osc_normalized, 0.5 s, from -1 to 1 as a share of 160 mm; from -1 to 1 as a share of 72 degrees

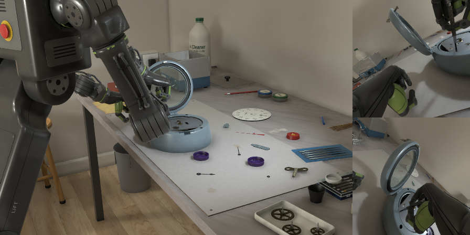R 411 -81 116, 10 -6 -99, 94 -33 12, 0, tips 17 35 106, 19 53 108, 6 45 62, -10 43 56, -22 42 50. L 450 78 26, 22 -29 -93, -91 29 -31, 3, tips 17 -34 107, 18 -60 107, 6 -43 74, -10 -40 66, -21 -39 59. Base. Camera -620 -997 554, 73 60 -33, 62 -78 -4

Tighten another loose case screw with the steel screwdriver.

[0.015, 0.017, 0.034, -0.013, 0.003, 0.549, 0.99, 0.000, 0.000, 0.000, 0.000, 0.000, 0.000, 0.000, 0.000, 0.000, 0.000, 0.000, 0.000, 0.000, 0.000, 0.000, -0.001, -0.001, 0.000, 0.000, 0.000, 0.000, 0.94, 0.000, 0.000, 0.000, 0.000, 0.000, 0.000, 0.000, 0.000, 0.000, 0.000, 0.000, 0.000, 0.000, 0.000, 0.000, 0.000, 0.000, 0.000]
